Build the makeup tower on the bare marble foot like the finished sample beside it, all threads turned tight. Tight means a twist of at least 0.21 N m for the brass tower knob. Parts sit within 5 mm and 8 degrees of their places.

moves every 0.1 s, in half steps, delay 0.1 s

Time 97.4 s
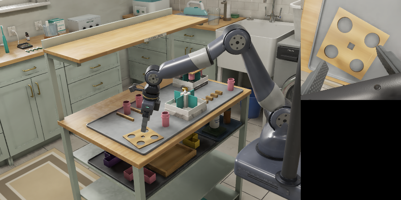C525 R486675556479598502516501599091e571585542

R494514500500500494500
R489528499499500488500
R485542499498500482500
R485548499497500478500
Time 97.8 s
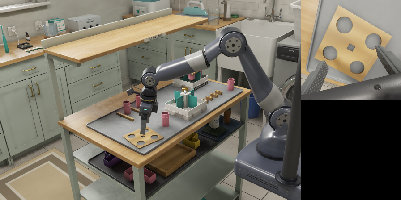C525 R485680556488599502516500599091e565589543

R487546499497500480500
R494538500499500486500
R496532499500500492500
R498526499501500496500
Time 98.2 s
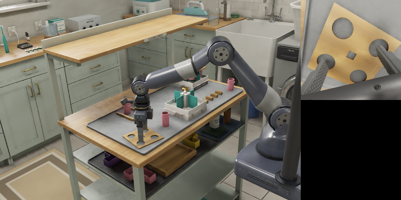C525 R483689556499600500516500599091e556596544

hold
R498506499
R498502499500500500469
hold
